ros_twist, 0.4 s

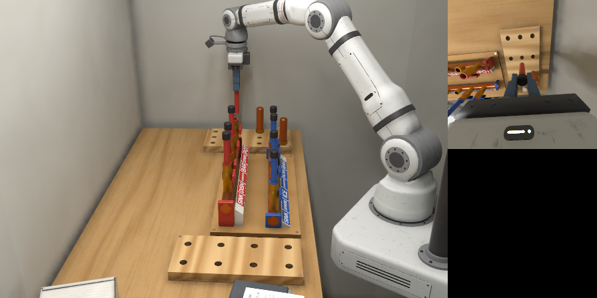R 696 -151 215, 1 -1 -100, 54 -84 1, 19. Base. Camera -246 1136 749, 55 -71 -43, -80 -61 -2

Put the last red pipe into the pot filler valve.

twist: {linear: {x: -0.109, y: 0.166, z: 0.108}, angular: {x: 0.00, y: 0.02, z: 0.00}}
gripper: {position: 0.000}
cmd_vel: {linear: {x: 0.000, y: 0.000}, angular: {z: 0.000}}
